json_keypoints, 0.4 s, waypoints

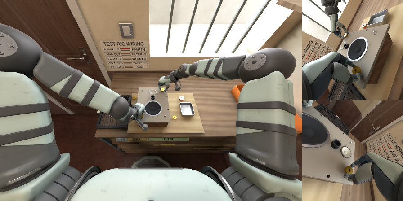R 575 -78 127, 1 0 -100, 42 91 1, 10, tips 13 24 104, 12 56 105, 5 38 53, -8 35 48. L 380 56 126, 0 1 -100, -93 37 1, 11, tips 13 -23 104, 13 -54 106, 6 -37 53, -8 -35 48. Base. Head 0 55. Camera 128 0 637, 57 0 -82, 0 -100 0
{"right": {"points": [574.5, -78.1, 246.6, 568.9, -91.3, 126.5, 581.6, -63.9, 126.7], "thumb": [13.2, 23.8, 104.4], "index": [12.4, 55.6, 105.3], "middle": [5.4, 37.7, 52.7], "ring": [-8.2, 34.8, 47.6]}, "left": {"points": [380.7, 54.4, 245.7, 366.3, 61.6, 125.8, 394.7, 50.4, 125.6], "thumb": [12.7, -22.7, 103.9], "index": [12.5, -54.4, 105.6], "middle": [5.8, -37.3, 52.9], "ring": [-8.1, -34.8, 47.9]}, "base": [0.0, 0.0, 0.000], "head": [0.002, 0.960]}

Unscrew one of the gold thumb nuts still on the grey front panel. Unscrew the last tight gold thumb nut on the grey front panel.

{"right": {"points": [574.6, -78.4, 246.5, 577.8, -87.9, 126.5, 572.6, -68.6, 126.5], "thumb": [12.6, 36.4, 101.0], "index": [14.8, 41.1, 100.7], "middle": [5.4, 37.8, 52.5], "ring": [-8.1, 35.4, 47.0]}, "left": {"points": [381.5, 53.7, 246.9, 370.6, 51.4, 127.0, 389.6, 57.7, 126.9], "thumb": [13.8, -33.9, 101.0], "index": [14.5, -42.5, 101.6], "middle": [5.8, -36.9, 53.1], "ring": [-9.2, -36.4, 46.3]}, "base": [-0.4, 0.2, 0.000]}
